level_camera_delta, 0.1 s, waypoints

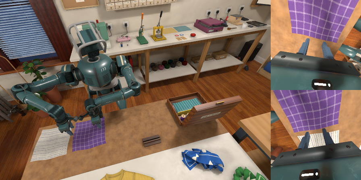R -484 772 432, 0 100 0, 24 0 -97, 44. L -300 775 480, 1 100 0, -23 0 97, 43. Base. Camera 864, -4 69 72, 100 6 0

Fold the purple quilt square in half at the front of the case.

R498515501499500501500 L499515500500500499500 B500500500
